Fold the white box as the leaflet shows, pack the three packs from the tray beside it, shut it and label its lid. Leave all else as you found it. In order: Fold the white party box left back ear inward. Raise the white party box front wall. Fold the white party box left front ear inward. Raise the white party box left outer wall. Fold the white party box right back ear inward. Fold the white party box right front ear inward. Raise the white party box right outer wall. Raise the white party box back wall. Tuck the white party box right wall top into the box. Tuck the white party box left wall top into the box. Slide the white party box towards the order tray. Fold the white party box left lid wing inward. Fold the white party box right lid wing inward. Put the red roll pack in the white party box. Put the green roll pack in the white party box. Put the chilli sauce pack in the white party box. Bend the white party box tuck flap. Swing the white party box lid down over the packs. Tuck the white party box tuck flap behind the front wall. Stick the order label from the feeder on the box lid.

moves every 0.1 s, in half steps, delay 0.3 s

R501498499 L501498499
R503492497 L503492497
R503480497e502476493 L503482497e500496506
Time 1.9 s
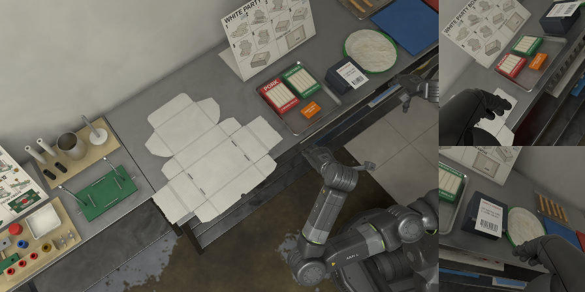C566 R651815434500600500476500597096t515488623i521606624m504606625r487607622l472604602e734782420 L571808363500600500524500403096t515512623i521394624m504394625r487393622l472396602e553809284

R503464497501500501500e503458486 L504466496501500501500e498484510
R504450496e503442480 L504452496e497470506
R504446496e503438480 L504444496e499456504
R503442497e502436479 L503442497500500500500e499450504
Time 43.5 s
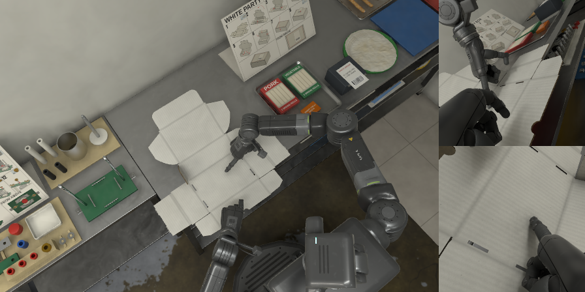C566 R514855395541589521421546460067t515516607i527652584m506544574r490540566l479539560e585781387 L502856334507593537483538409033t516484607i515416617m506457574r490460566l478461560e466830222

L483512528t500495499i500505500m500500498r500500498l501500499
Ri501491513 L480494531500500500500t500499500i500500499m500499500r500500499l501500500
L483476525494500500500t501497499i501504497m500500499r500500499l500500499
Ri502491513 L487466518490500501500t500503501i501500496m500500501r500500501l500500501
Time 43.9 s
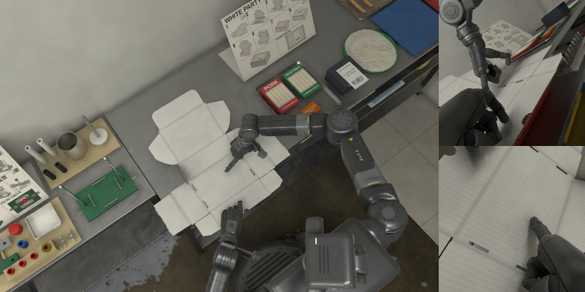C566 R514855395541589521421546460067t515516607i527652584m506544575r490540566l479539560e585781387 L501862337508588546485547413030t516484607i515420612m506457574r490460566l478461560e469831219

L490458515487500501500t500503500
Ri501491513 L488454520483500503500t499503500
Ri500491513 L484452527476500504500t498501499
L480452534474502505500t497499499
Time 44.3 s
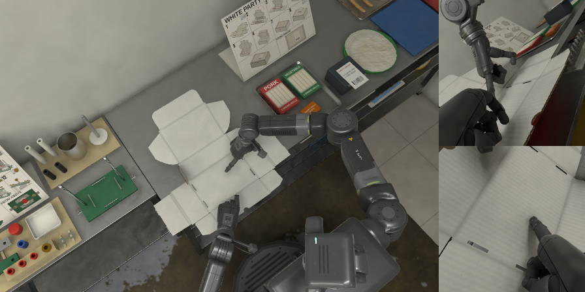C566 R514855395541589521420546460067t515516607i528652584m506544574r490540566l479539560e585781387 L498858341507590542485543411029t517484607i516423609m506456574r490460566l479461559e466831225

Ri499491513 L472456543476504504500
L468464550483506503500t497498499
L464472555493508501500t497497498
L461484555503510500500
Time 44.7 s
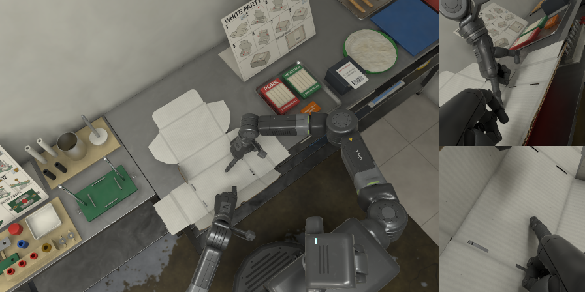C566 R514855395541589521420546460067t515516607i528652584m506544574r490540566l479539560e585781387 L495848346505596526483527405032t517487608i516422608m506456574r490460566l479461560e458827241

L460494556514510497500t497497498
Ri500491513 L462506553523508495500
L463520548527504493500
Ri501491513 L467526538526502492500
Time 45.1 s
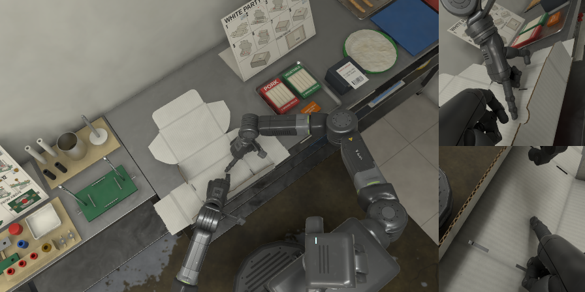C566 R514855395541589521420546460067t515516607i528652584m506544574r490540566l479539560e585781387 L488845357506596527477527407030t516485607i516422608m506456574r490460566l479461560e454823250

L477524525518500496500
L490512510507500499500
Ri504491513 L506498497491502503500
Ri506491513 L516482482480506505500t498502500
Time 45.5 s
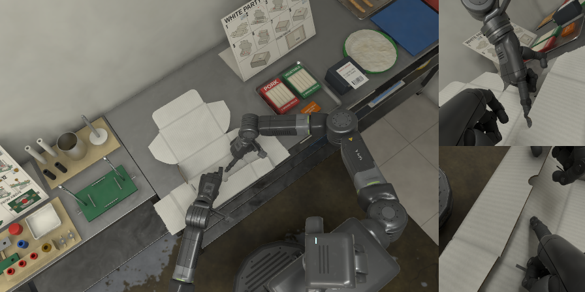C566 R514855395541589521420546461067t515516607i526652584m506544575r490540566l479539560e585781387 L483848364511590542477543413028t516483606i516422608m506456574r490460566l479461560e454824249

Ri507491513 L529474461474508508500
Ri507491513 L533476440472510508500t500502500
Ri506491513 L532486424470512509500t500502500
Ri504491513 L517488414469514511500t501502500
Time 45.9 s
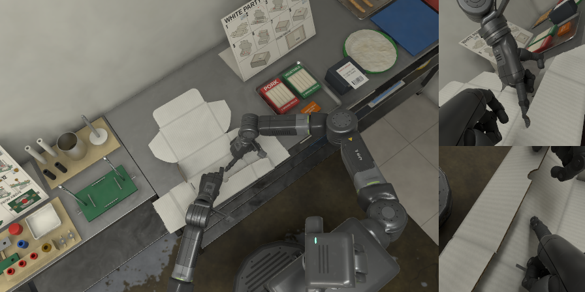C566 R514855395541589521420546461068t515516607i528653583m506544574r490540566l479539560e585781387 L485845362510593534474536410028t514483606i516422608m506456574r490460566l479461560e453823250

Ri503491513 L489482405470518509500
Ri501491513 L474478416477518508500t501500500
Ri500492513 L481486452487510504500t501500500
Ri499492513
